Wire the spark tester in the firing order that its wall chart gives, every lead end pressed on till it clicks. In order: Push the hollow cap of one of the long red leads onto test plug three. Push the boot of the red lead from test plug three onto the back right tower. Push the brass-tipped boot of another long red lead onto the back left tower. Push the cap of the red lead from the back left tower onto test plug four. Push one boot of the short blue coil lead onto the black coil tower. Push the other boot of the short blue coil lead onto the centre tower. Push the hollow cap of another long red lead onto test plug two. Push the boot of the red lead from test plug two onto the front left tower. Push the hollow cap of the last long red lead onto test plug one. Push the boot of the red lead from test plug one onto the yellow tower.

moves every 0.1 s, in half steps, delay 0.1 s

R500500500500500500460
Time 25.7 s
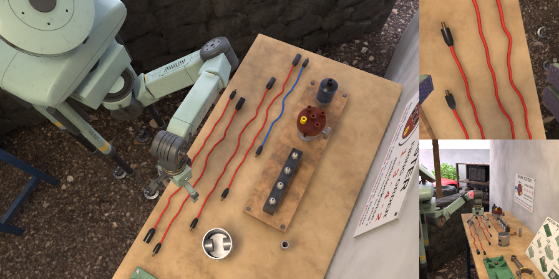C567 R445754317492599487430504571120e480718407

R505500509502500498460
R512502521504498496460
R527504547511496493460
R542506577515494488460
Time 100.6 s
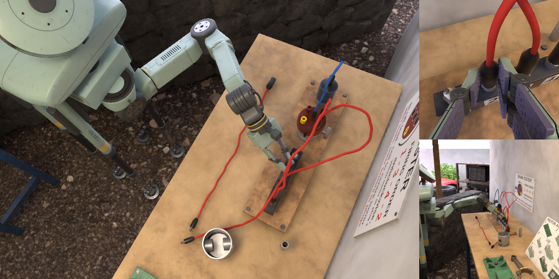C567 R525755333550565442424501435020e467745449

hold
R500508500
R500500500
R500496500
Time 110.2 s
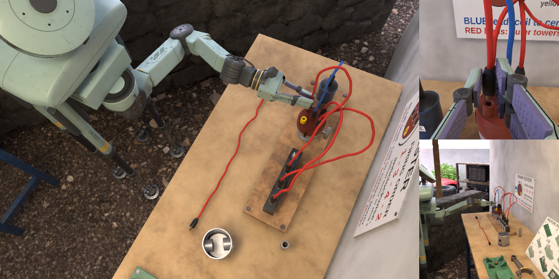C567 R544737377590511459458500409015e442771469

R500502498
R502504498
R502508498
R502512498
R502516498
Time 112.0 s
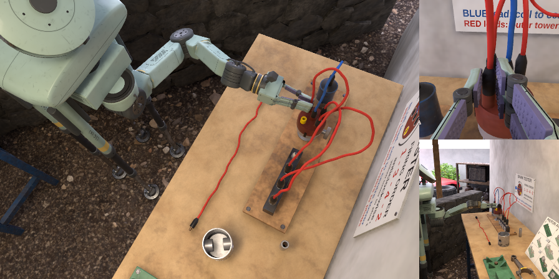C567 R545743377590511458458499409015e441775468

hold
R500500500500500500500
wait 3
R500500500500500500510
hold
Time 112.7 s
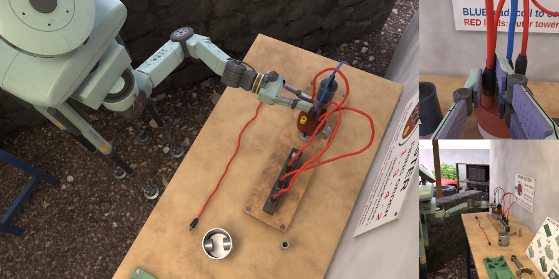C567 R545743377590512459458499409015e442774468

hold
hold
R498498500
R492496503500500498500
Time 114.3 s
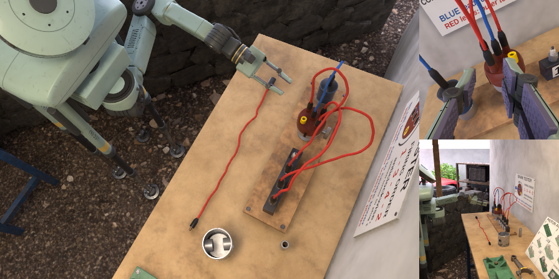C567 R526735391576531443435540435032e413741482

R479490530557542494500
R476492532559542494500
R478492534559540494500
R480496536561538494500
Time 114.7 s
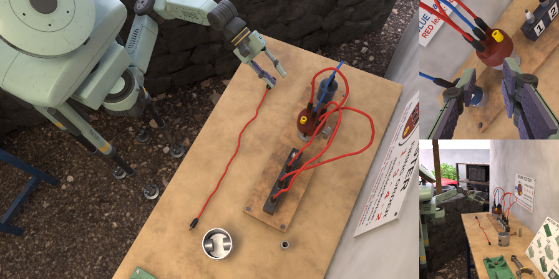C567 R522733397561552440425561476032e417740481

R482500534561534496500
R488512533562526501500
R495526530566518505500
R501546526567506509500
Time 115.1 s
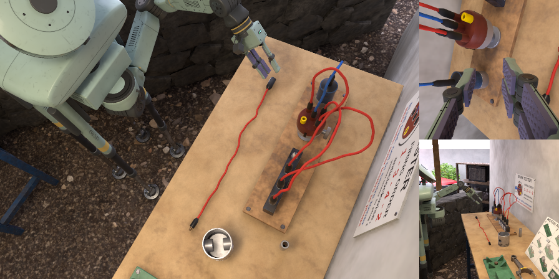C567 R518733404550573453426564521032e421730478

R507560525569496509500e534434465
R509568525571490512500e558462464
R511570525571488512500e581488460
R512572523571486510500e580480452
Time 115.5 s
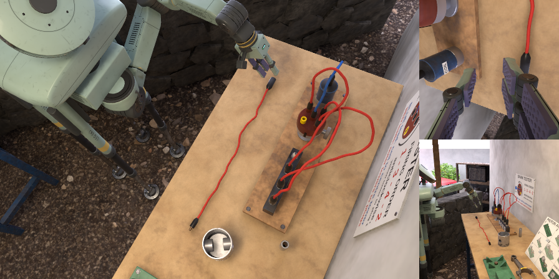C567 R519746410542591498422538549032e432717470

R512570521569486509500e580486448
R508566521565488509500e578492446
R506570517557488510500e576504448
R505566513545490509500e561502452
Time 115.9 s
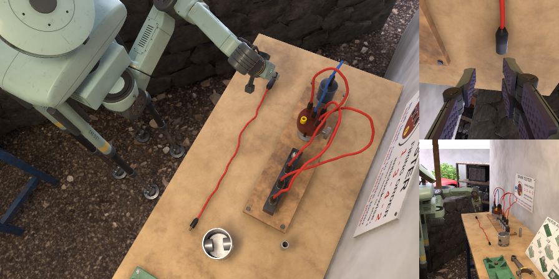C567 R521760415534584543416507553032e447715459

R501558508531494507500e546506463
R500542504520496504500
R500528502510498503500
R500516500
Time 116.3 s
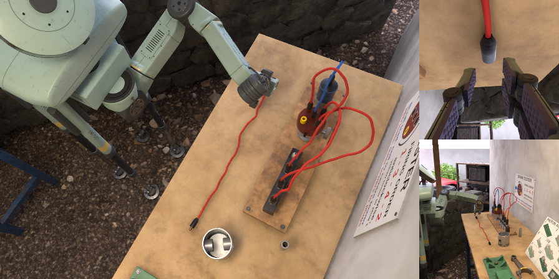C567 R521770416528575560414493550032e454716455

hold
R500502500500500500500
R500500500
hold
R500506500
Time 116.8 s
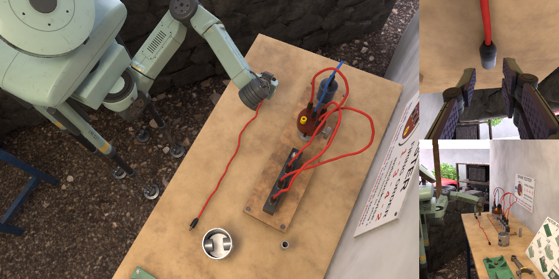C567 R521772417527574561413491549032e455717454

R500516502502500500500
R500528502502498498500
R500534502
R500528502
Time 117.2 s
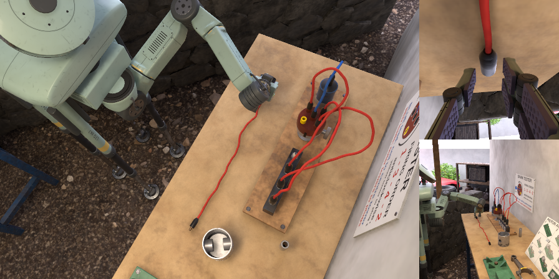C567 R521777417527573563413491548032e456719454

R500516502
R500508500
hold
R500500500
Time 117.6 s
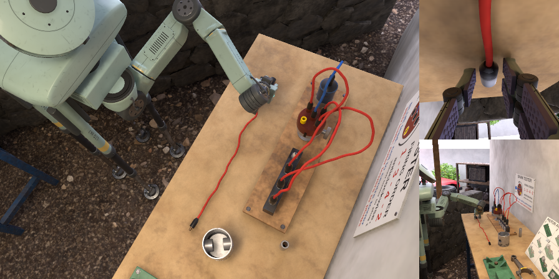C567 R521779417528573562413492548032e456720454

R500500500502500500479
hold
hold
hold
hold
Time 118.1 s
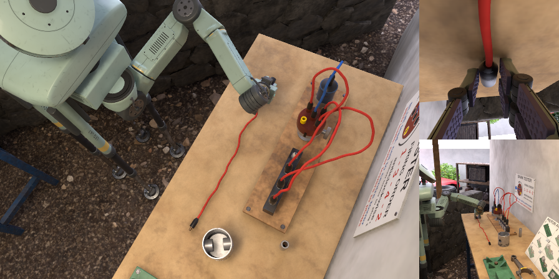C567 R521779417528572563413491548021e456720454

hold
hold
hold
hold
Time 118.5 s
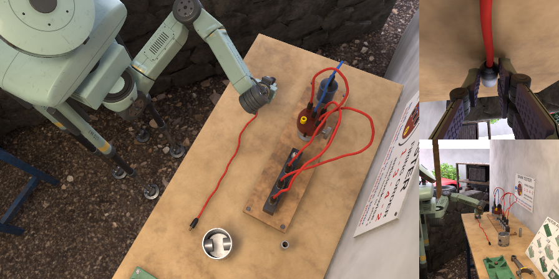C567 R521779417527573563413491548021e456720454

hold
R500490500496500498500
R500478498492500495500
R501462488483498490500
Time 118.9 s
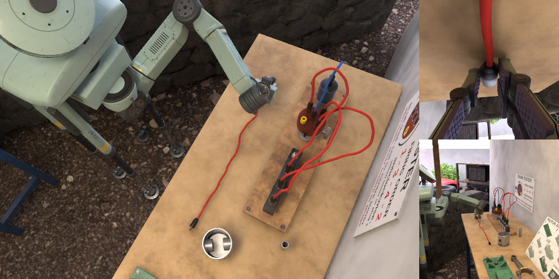C567 R521779417528573563413492548020e456719454

R501450476473496485500
R503442456460492480500
R505442438448488474500e481520526
R506444424441486470500e487534525
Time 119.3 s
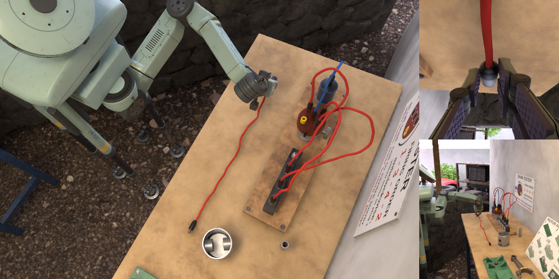C567 R521768410535581546411514544020e450719459

R505448418439484469500
R505454416438482473500
R505456414436478479500
R505464418435474491500
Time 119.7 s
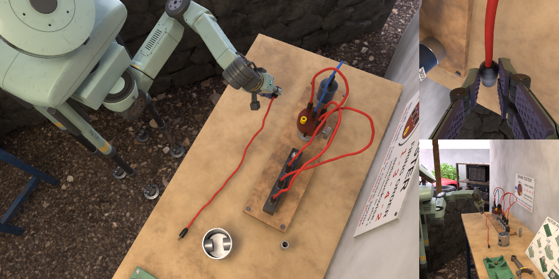C567 R522758396547586519413543524020e450725462

R505470420434470501500
R502478424435470507500
R502478422434468511500
R502478426434468513500
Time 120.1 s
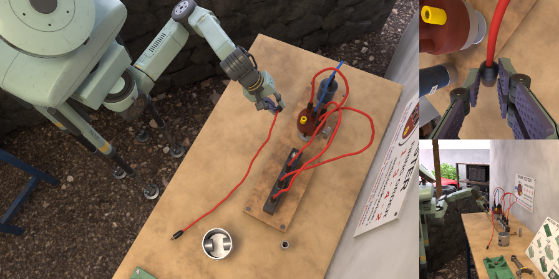C567 R523752379549587489413547484020e454733461

R504478426434470513500
R504478426434470513500
R508480426438472513500
R516488429451476511500e524550480
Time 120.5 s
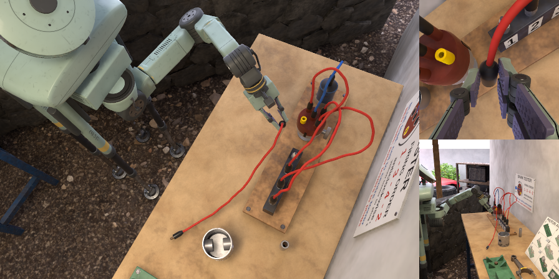C567 R524747362546578457418518445020e460745458

R523496432463482506500
R530504441477490504500
R533508453488496501500
R528510465496498500500
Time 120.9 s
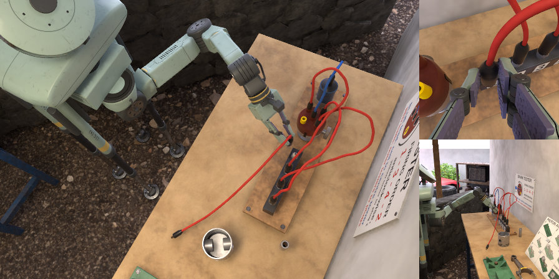C567 R528746350548569446424501435020e464750453

R518506480
R507502491
hold
hold
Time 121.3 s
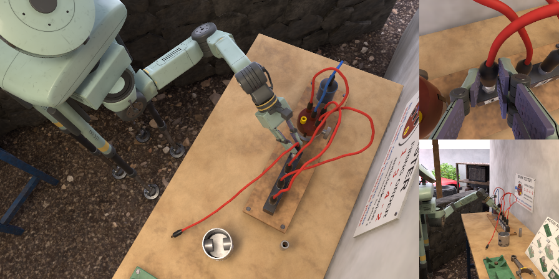C567 R532747345549568445425500434020e467750449

hold
hold
R500504500
R500510500
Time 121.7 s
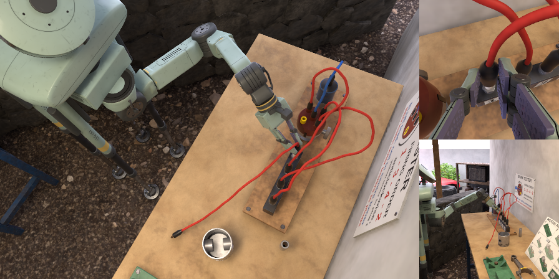C567 R532747345549568445425501434020e467750449

R502516500
R500520500
R500524500
R500528498
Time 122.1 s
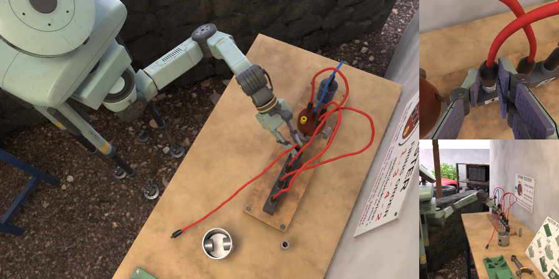C567 R532751345549568445425501434020e467752450

R500528498
R500530500
R502526500500500502500
R502526500
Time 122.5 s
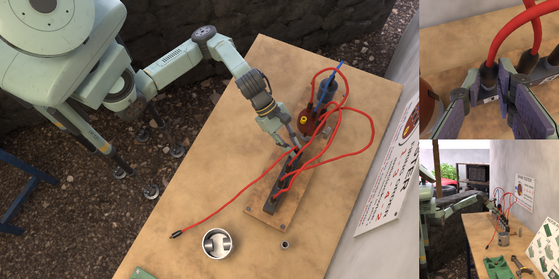C567 R532754345549567445425501434020e466755451

R502524498
hold
hold
R502508500
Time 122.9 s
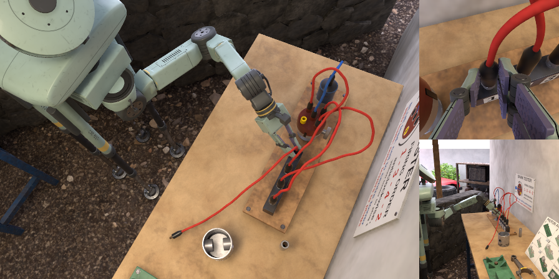C567 R532756345549567444425500434020e466756451

R500500500
R500496500
R500494500
hold
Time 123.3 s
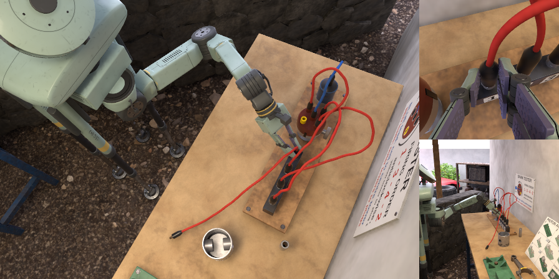C567 R532756345548568445425500434020e466755450

hold
hold
hold
hold
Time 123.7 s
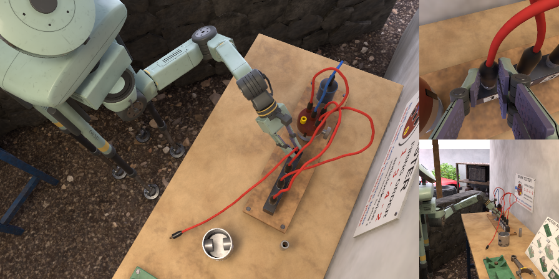C567 R532756345548569445425500434020e466755450

R500498500500500500500
hold
hold
hold
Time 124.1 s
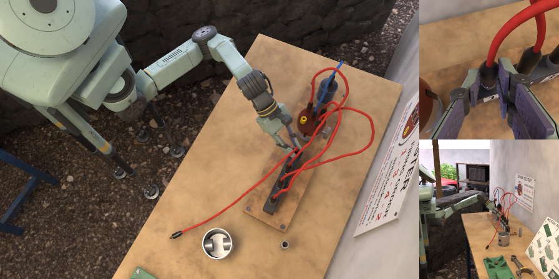C567 R532756345548569446425500434020e467754450

R500500500500500500500
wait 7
R500500500500500500510
hold
hold
hold
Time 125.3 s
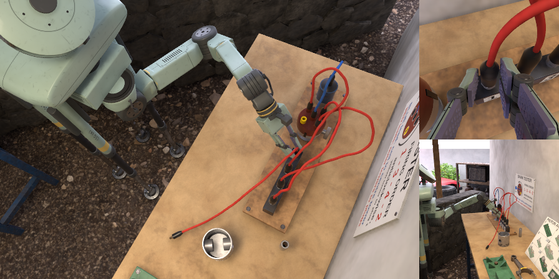C567 R532756345548569446425500434031e467754450

hold
R495496506
R489492513498500498500
R477488526
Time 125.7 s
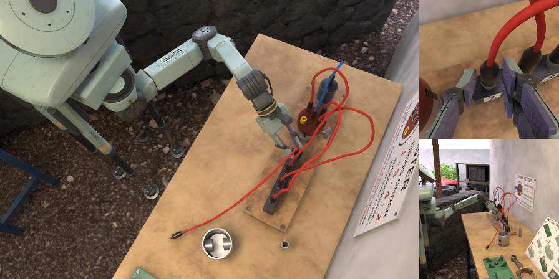C567 R532755345548569446425500434031e466755451

R466486535498500500496
R449486529499498510500
R432486515498494520500
R413490485496488534500
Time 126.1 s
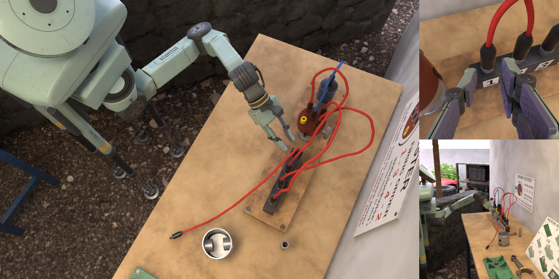C567 R523752351547569445426497433027e461754456

R398498455495484546500
R385506427492482557500
R379510413491480563500
R377510406491478567500
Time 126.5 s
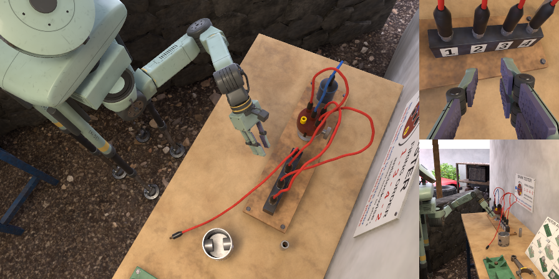C567 R505752344532578446437475427027e464748453

R377510406493478568500
R375512406495478566500
R375514406499478562500
R377518406506478559500
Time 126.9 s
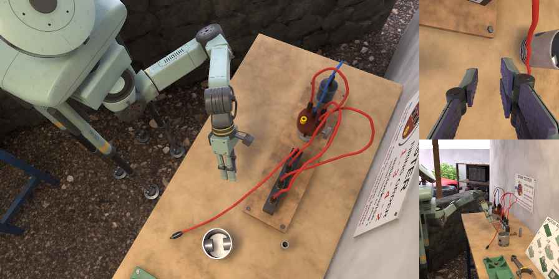C567 R478754323500583444471447420027e475742437

R377524406512480554500e540478406
R377526408517482550500e538478393
R379530411521482547500e532478385
R390534416522484543500
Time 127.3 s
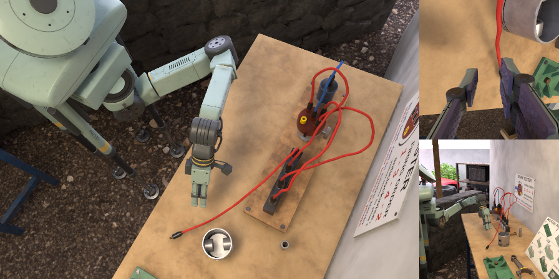C567 R456758307480584449499448414027e481738422

R405540425520486538500
R436544443515490532500
R462546462508494523500
R486538478502496514500
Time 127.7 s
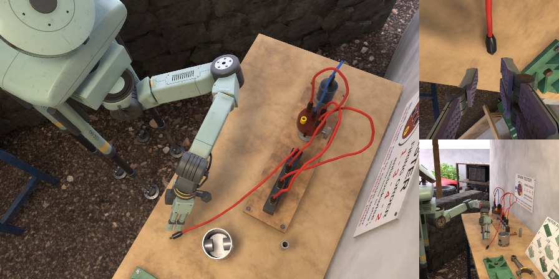C567 R437766292462583459519464409027e485736402

R497528490501498508500
R502516496
hold
hold
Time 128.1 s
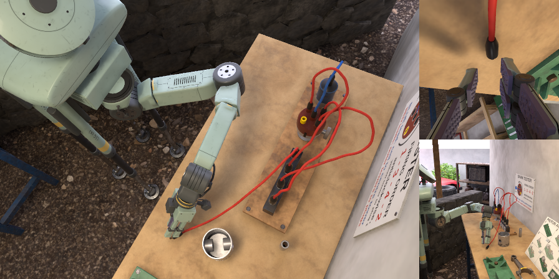C567 R436773289457581460523467409027e486741399

hold
R503506494506494501500
R507514489512490501500
R512526485514488501500
R511534487510492501500
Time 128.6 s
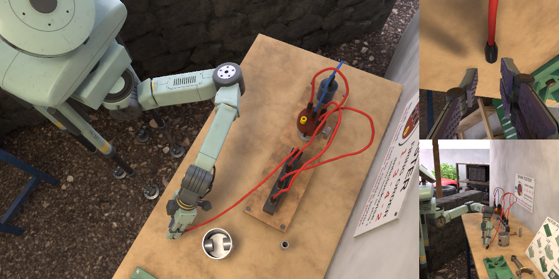C567 R436774288458582461527470408027e486740398

R509528491
R504518496
R502506498500498500500
R502502500
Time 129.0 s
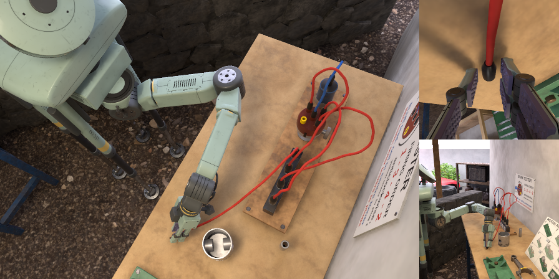C567 R438779286459583463530475408027e486740395

hold
R500500500500500500481
hold
hold
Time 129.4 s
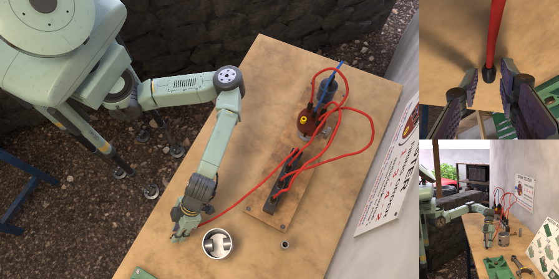C567 R438779286459583463531475408023e486740395

hold
hold
hold
hold
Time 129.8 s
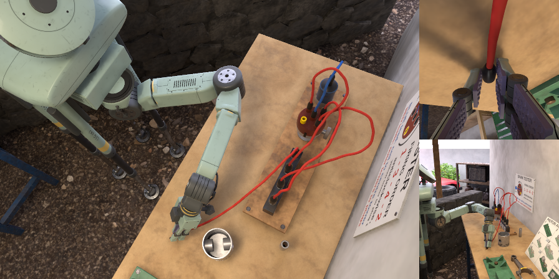C567 R438779286459583463531475408016e486740395

hold
hold
hold
R500490500
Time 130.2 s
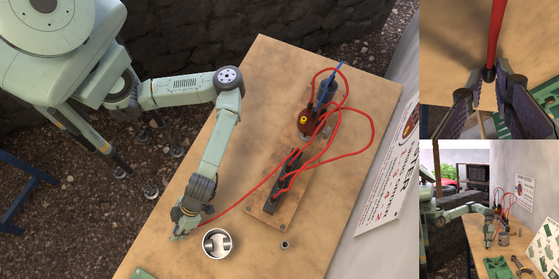C567 R438779286459583463531475408015e486740395

R504478502498502496500
R513462513497502490500
R527450527496504485500e495472530
R549440548496506479500e493472550
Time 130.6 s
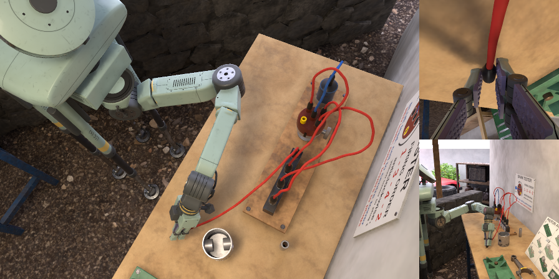C567 R439775287461584463529473408015e485737396

R569438566495506475500
R586438582493508471500
R591442590495508469500
R595446593495508467500
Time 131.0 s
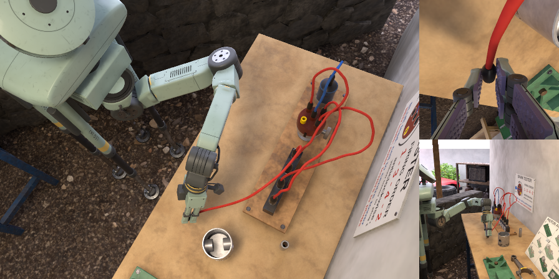C567 R455761302476588460518463409015e481730415

R596446595495510467500e470494589
R600450597498510464500e469500579
R600456597502510460500e466494573
R602462599507512456500
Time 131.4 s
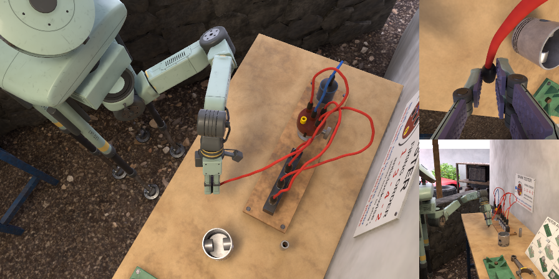C567 R475751321496591458503458409015e475729432

R604466600511512453500
R608470602514512447500
R606472602514512445500
R606470602514512445500
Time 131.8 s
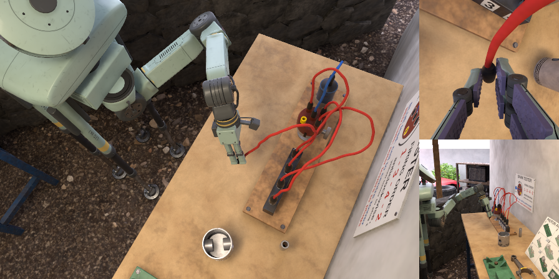C567 R493744339519591462484465408015e469728443

R604470602514512447500
R604472598514512449500
R603474591512512449500
R597482567510508459500
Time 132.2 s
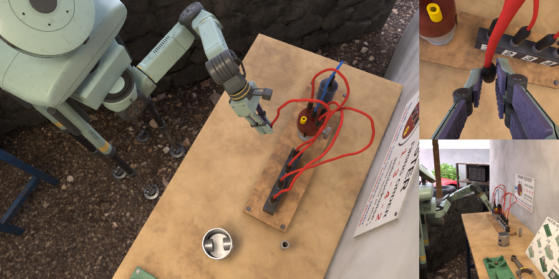C567 R517738362551580468464486408015e457732458

R592492544507506469500
R579502515504504480500
R563510495
R542510484500500496500
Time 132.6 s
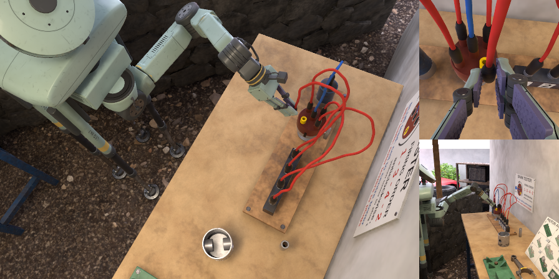C567 R532736370564571469459497409015e456736459

R528508487
R513504493500500498500
hold
hold
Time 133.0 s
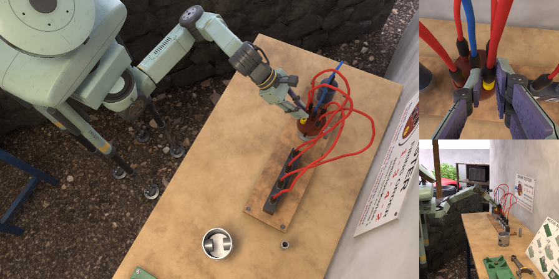C567 R539738368565569469459498409015e459736457

R500500500
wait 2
R500502498
R500504498
R500510498
R502514500
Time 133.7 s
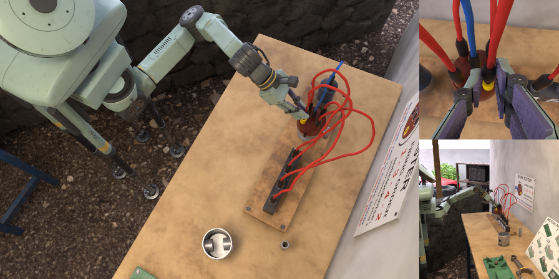C567 R539738367565569469458498409015e459737457

R502518500
R500522498
R500526498
R502532498
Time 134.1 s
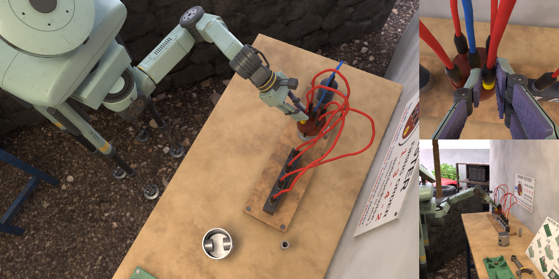C567 R539741368566569469459498409015e459738457

R502530498
R504532496
hold
R504526496
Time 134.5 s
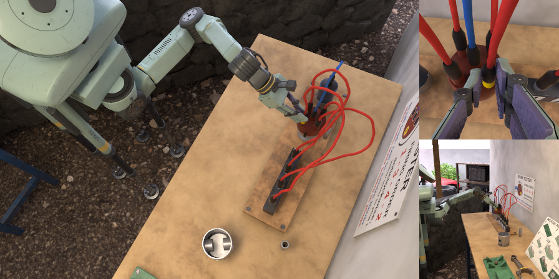C567 R539743368567568468459498409015e459740458

Re506516497
hold
hold
R502514496
